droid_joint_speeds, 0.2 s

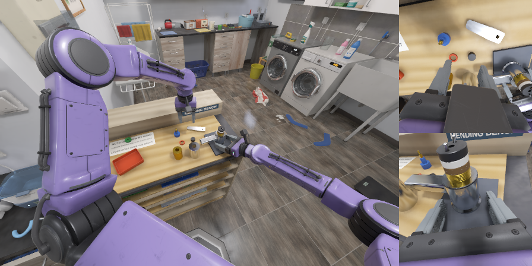R joints 77 21 76 79 -30 -9 112, 581 117 41, 33 86 -39, 94 -35 0, 78. L joints 144 21 8 89 -7 -68 55, 547 312 150, 0 1 -100, 46 -89 -1, 54. Torso joints 756. Base. Head 26 48. Camera 116 33 610, 60 29 -74, 44 -90 0

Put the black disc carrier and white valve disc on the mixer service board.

[0.00, 0.00, 0.00, 0.00, 0.00, 0.00, 0.00, 0.17, -0.10, -0.45, 0.28, -0.26, 0.29, -0.21, 0.29, 0.43, 0.000, 0.000, 0.000, 0.00, 0.00, 0.00]
